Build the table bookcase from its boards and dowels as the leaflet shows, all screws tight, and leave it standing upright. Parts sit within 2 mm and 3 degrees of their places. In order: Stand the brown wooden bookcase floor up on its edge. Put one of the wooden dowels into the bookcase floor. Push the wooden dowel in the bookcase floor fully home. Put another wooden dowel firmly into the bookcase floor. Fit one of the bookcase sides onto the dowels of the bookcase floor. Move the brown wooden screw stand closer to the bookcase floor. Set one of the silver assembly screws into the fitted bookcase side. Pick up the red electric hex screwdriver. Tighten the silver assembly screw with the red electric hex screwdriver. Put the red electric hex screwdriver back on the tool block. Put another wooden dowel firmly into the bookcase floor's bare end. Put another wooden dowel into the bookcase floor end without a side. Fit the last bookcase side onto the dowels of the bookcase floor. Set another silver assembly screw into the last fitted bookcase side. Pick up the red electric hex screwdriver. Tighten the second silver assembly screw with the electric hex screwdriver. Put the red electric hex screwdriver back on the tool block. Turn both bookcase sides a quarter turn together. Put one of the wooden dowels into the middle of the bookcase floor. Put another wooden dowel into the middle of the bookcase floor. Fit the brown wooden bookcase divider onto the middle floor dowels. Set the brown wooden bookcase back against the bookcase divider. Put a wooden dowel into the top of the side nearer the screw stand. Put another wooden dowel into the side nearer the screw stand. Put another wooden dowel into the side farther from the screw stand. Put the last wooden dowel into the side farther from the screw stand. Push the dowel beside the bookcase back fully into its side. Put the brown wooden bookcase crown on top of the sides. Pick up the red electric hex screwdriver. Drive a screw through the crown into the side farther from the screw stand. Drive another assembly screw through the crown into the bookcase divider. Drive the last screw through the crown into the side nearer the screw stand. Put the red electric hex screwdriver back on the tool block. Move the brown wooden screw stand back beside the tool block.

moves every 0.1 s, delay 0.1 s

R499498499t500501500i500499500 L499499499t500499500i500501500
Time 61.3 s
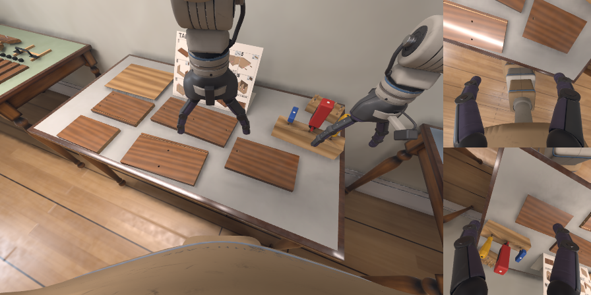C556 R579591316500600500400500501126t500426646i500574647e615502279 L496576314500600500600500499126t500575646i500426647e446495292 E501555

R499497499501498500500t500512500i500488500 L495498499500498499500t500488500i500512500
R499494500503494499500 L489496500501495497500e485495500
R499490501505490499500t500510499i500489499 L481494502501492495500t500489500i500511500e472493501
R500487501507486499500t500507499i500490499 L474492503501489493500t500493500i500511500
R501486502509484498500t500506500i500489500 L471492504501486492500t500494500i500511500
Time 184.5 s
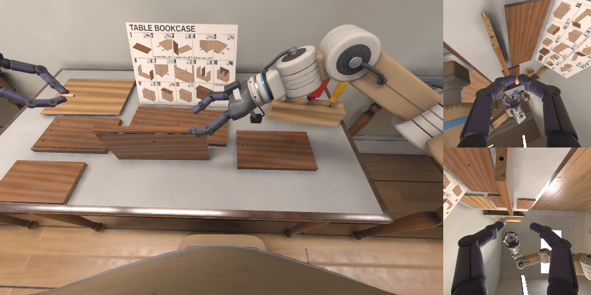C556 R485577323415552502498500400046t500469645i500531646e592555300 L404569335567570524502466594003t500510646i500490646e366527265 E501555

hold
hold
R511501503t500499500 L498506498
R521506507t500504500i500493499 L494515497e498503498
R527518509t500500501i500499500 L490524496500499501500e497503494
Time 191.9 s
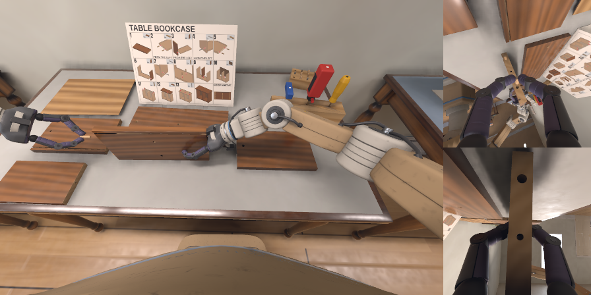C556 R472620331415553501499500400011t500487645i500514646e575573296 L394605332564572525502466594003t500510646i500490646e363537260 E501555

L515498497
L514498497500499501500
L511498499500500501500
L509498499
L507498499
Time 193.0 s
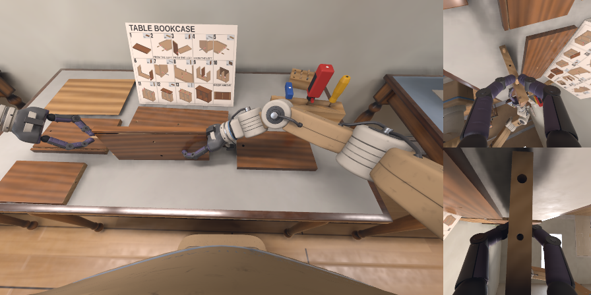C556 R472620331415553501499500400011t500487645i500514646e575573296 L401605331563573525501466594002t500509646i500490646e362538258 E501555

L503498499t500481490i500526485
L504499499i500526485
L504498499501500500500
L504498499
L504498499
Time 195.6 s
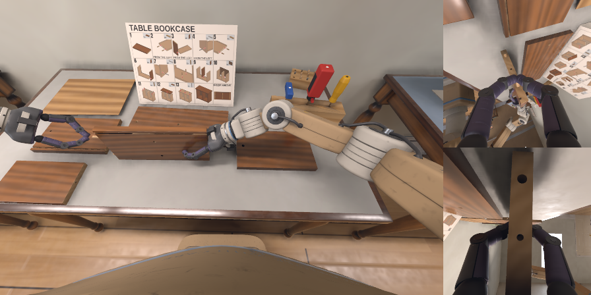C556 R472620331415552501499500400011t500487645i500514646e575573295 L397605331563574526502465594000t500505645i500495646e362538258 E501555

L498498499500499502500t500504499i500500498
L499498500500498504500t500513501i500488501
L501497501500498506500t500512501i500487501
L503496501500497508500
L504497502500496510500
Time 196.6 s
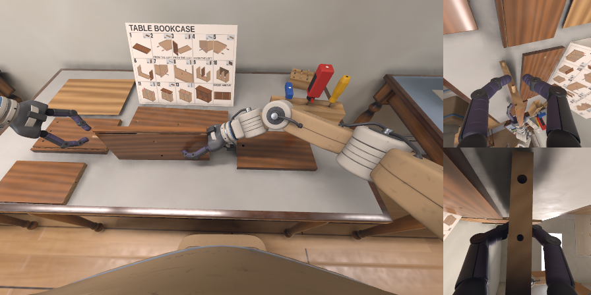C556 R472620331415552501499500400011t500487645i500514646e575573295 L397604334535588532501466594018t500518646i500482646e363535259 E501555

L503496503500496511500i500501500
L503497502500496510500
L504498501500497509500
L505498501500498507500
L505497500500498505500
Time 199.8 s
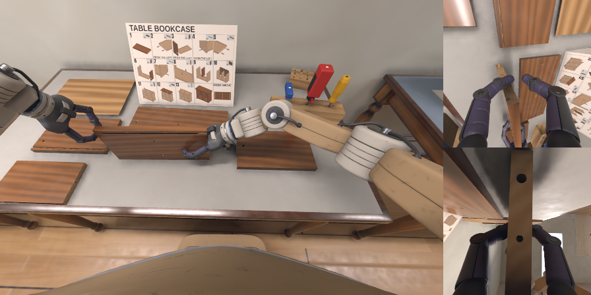C556 R471620332414551501499500400010t500487644i500514646e573573296 L407602337511593534502465594009t500517646i500491644e368532271 E501555

Li500488504
Li500485505
Li500483506
Li500481507
L508502499i500480507
R492498497 L507502499i500478507
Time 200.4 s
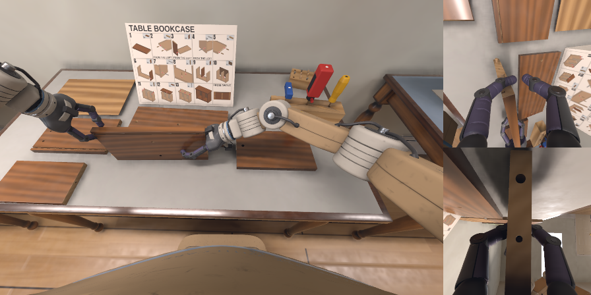C556 R470620332414552501499500400010t500488644i500514646e572573296 L407602337512593534502466594009t500517646i500491644e368532270 E501555

R495498497 L502502498i500477507
R498498497 L496503498i500476507
R501498497 L491503498i500476506
R503498498 L487503498i500478505
R505499499 L484504497i500481503
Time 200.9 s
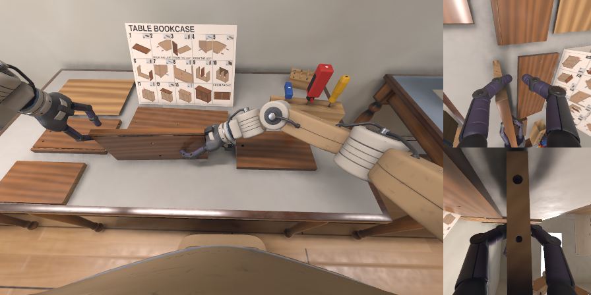C556 R470620331414552501499501400011t500487644i500514646e573573296 L404602337512593534501466594023t500517646i500477649e367533268 E501555

R505498499 L486502497i500488501
L493498498i500508498
L499498499i500516496
R502498499 Li500515496
Li500509497
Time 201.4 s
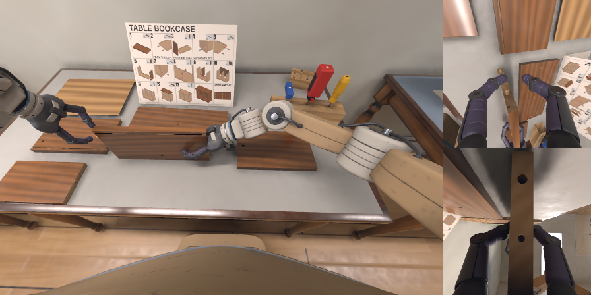C556 R472620331414552501499500400010t500487644i500514646e575573295 L400603336512593534501466594021t500517646i500480647e366533266 E501555

Li500504499
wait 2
Rt500520490i500468483
Rt500499500i500499500
Rt500498500i500502500
Rt500497500i500504500
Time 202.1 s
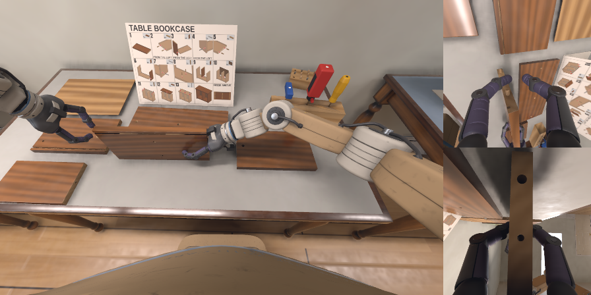C556 R472620331414552501499500400015t500485645i500516647e575573295 L400603336512593534501466594017t500517646i500483646e366533266 E501555

Rt500490500i500510500
Rt500482500i500517499
Rt500486501i500512500
Rt500493501
hold
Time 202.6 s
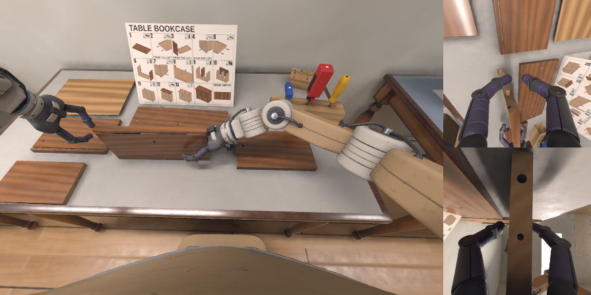C556 R472620331414552501499500400046t500468646i500531646e575573295 L400603336512593534501466594017t500517646i500483646e366533266 E501555

hold
hold
hold
R505495498
R511492498
R517488499
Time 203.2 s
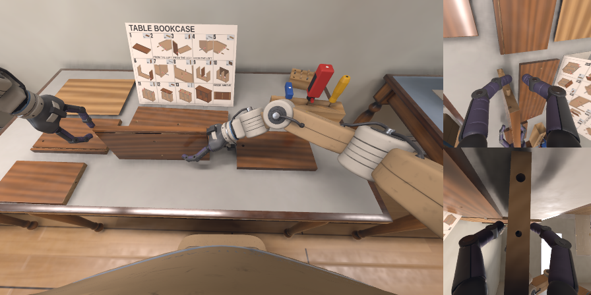C556 R474618331415552501499500400046t500468646i500531646e577573295 L400603336512593534501466594017t500517646i500483646e366533266 E501555

R522484499
R529481498
R534478498
R540474498
R542470498
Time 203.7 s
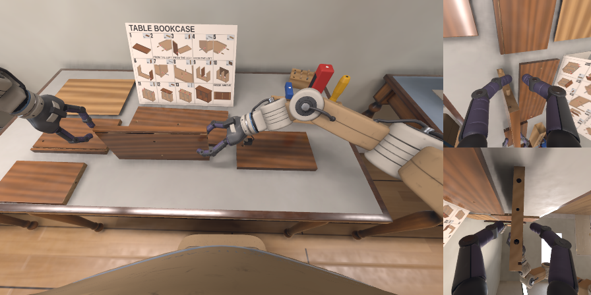C556 R490608331415552502498500400046t500468646i500531646e592569294 L400603336512593534501466594017t500517646i500483646e366533266 E501555

R531460498
R515451498
R505448499
R502451499
R501460499
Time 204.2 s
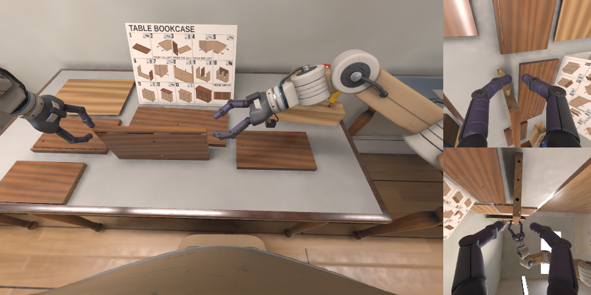C556 R498584330415552501499500400046t500468646i500531646e600558296 L400603336512593534501466594017t500517646i500483646e366533266 E501555

R501472499
R501484499
hold
hold
hold
hold
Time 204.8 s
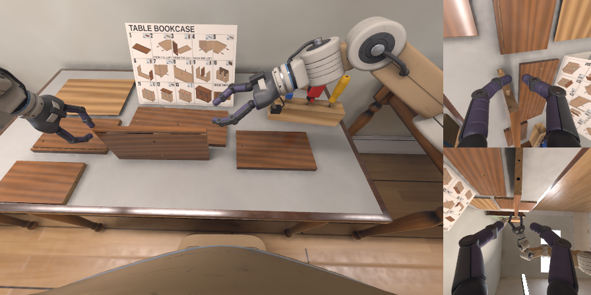C556 R498577330415552501499500400046t500468646i500531646e600554297 L400603336512593534501466594017t500517646i500483646e366533266 E501555

hold
R501500498
hold
R501499499
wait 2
B500501500
B503509500
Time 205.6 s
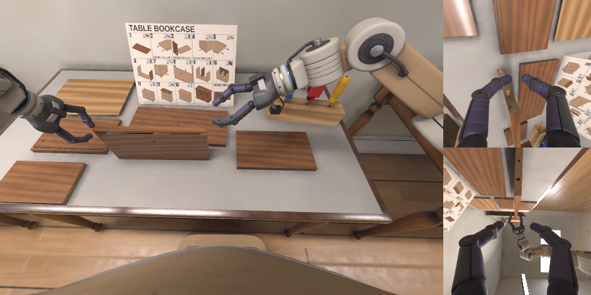C556 R498577330415552501499500400046t500468646i500531646e600554297 L400603336512593534501466594017t500517646i500483646e365533266 E501555

B509523500
B514537500
B516544500
R497499499 B516545500
B514539500
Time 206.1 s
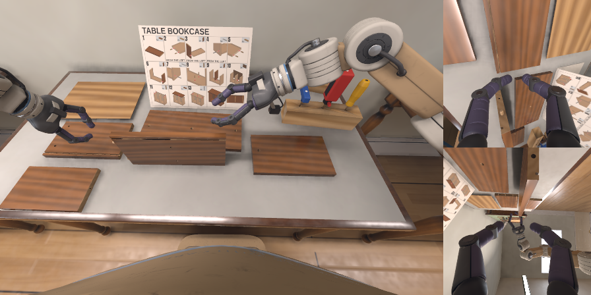C556 R498578330415553501499500400046t500468646i500531646e600554297 L400604336513593534501466594017t500517646i500483646e366533266 E501555

B510528500
L504496498
hold
hold
hold
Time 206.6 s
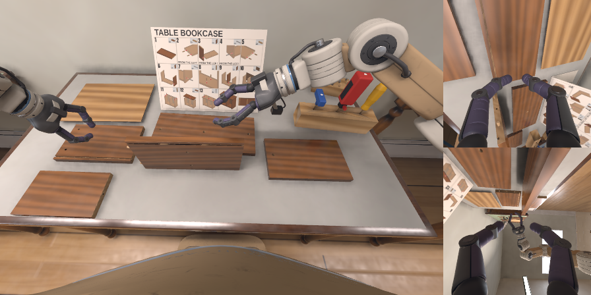C556 R499577330415552501499500400046t500468646i500531646e600554297 L400602336512593534501465594017t500517646i500483646e365533266 E501555

hold
hold
hold
hold
hold
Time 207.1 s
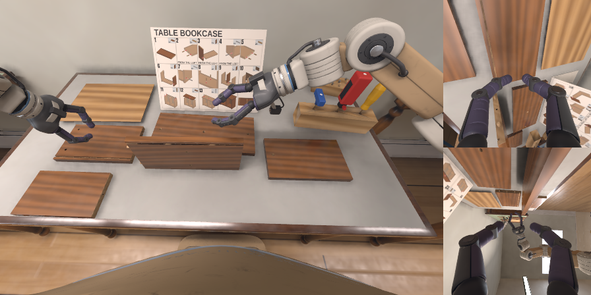C556 R498578330415552501499500400046t500468646i500531646e600554297 L400603336512593534501466594017t500517646i500483646e366533266 E501555

hold
L510504502497500499500t500508500i500492500
L521511506492501497500t500520500i500481500
L533518511488502496500t500525500i500475500
L541523514485502495500
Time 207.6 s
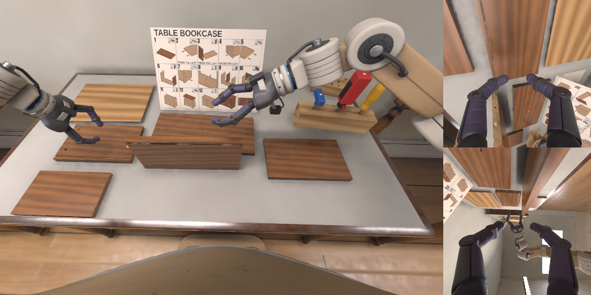C556 R498578331415552501499500400046t500468646i500531646e600554297 L408608339516596523501476597049t500534646i500468647e372534276 E501555

L543524514485502494500e542505546
L540523512486502494500e545502542
L532521510489502496500
L523520507493501497500
L511518503497500498500
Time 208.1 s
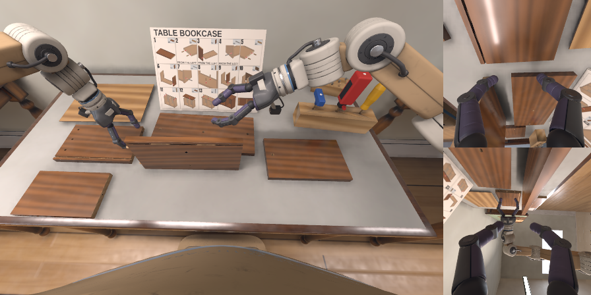C556 R498578330415552501499500400046t500468646i500531646e599554297 L426621345525597500504499600069t500543646i500458646e392537295 E501555

L504515500
L500508498
hold
hold
hold
hold
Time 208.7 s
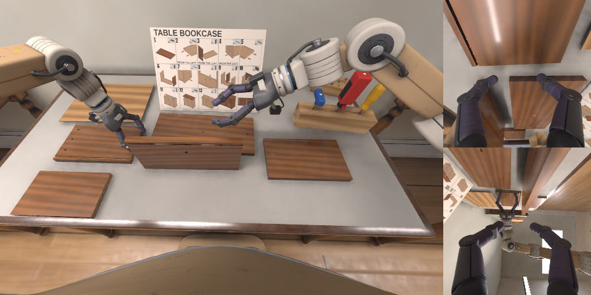C556 R498578330415552501499500400046t500468646i500531646e600554297 L427626345526597499503500600069t500543646i500458646e393540296 E501555

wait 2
L501501499
L501504499
L501507498499500501500
L499508498
L496508498
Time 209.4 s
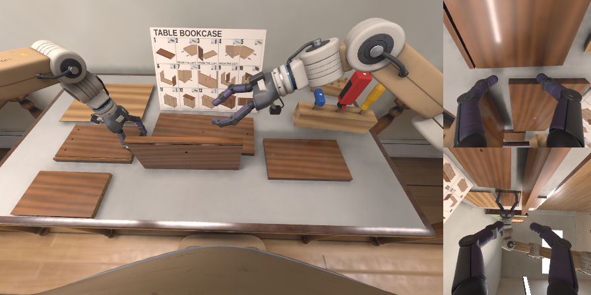C556 R498578330415552501499500400046t500468646i500531646e599554297 L427629345525597498503501600069t500543646i500458646e395541297 E501555

L491507499
L485504499
L481500499
L477499498
L476499499i500499500
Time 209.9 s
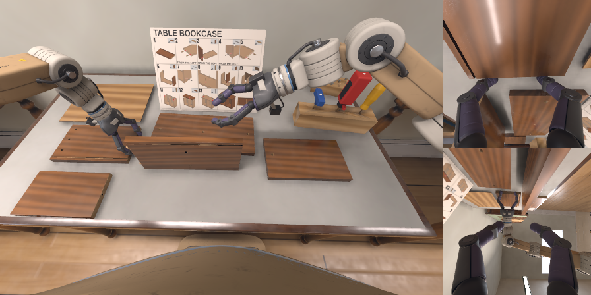C556 R498578330415552501499500400046t500468646i500531646e599554297 L419631345526597498504501600069t500543646i500458646e393542296 E501555

L478499499
L481498499
L483498498
L486498498
L491498498
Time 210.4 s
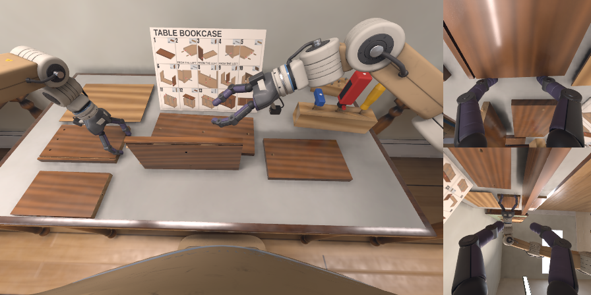C556 R498578330415552501499500400046t500468646i500531646e600554297 L409631346526597499503501600069t500543646i500457646e392542295 E501555

L494499499t500501500
Lt500501501
hold
hold
hold
L502494498
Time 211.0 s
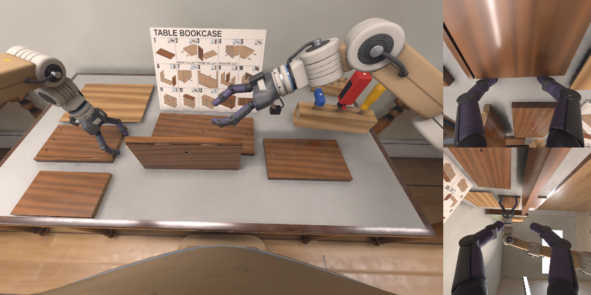C556 R498578330415552501499500400046t500468646i500531646e599554297 L407631346525597499503501600070t500544647i500457646e393542296 E501555

L503490497i500499501
L505485497t500500499
L505481496i500501500
L503476494
L500474491
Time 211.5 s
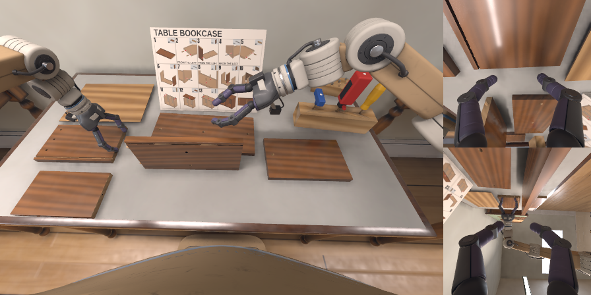C556 R498578330415552501499500400046t500468646i500531646e600554297 L408624345525597499503500600070t500544646i500457647e389538294 E501555

L499472490
L498473489t500499500e492482494
L498478490e495482495
L499484493e499488498
L500491496
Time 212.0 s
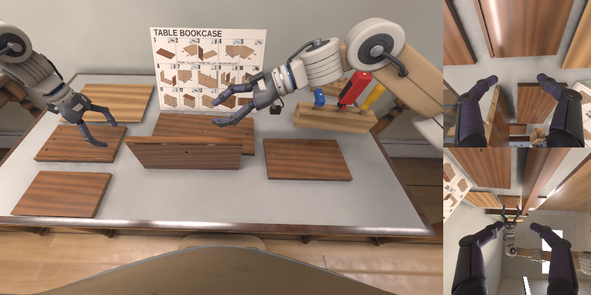C556 R498577330415552501499500400046t500468646i500531646e600554297 L407612341525597499503500600069t500543646i500458647e384529289 E501555

L501496497500501500500
L501499498
hold
hold
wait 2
B500502500
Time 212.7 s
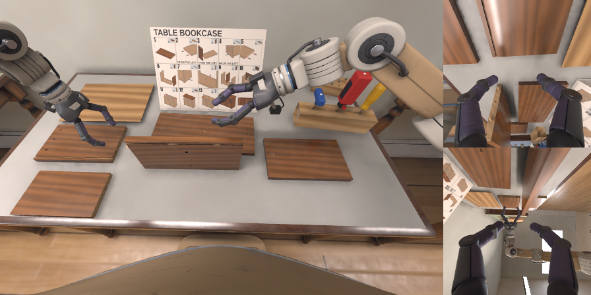C556 R498577330415552501499500400046t500468646i500531646e600554297 L407611341525597499504500600069t500543646i500458647e384529289 E501555

B500509500
B500518500
B499527500
B499536499
B499544499
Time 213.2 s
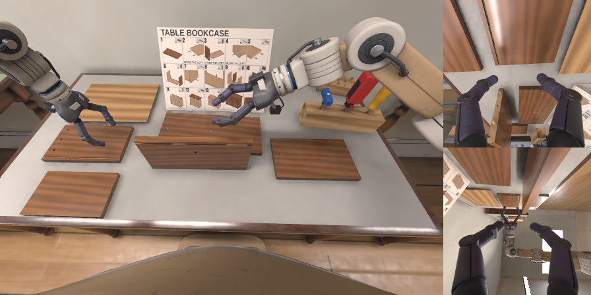C556 R498577330415552501499500400046t500468646i500531646e599554297 L407611341525597499504500600069t500543646i500458647e383529289 E501555

B498552500
B498558500
B498562499
B498567499
B498570500
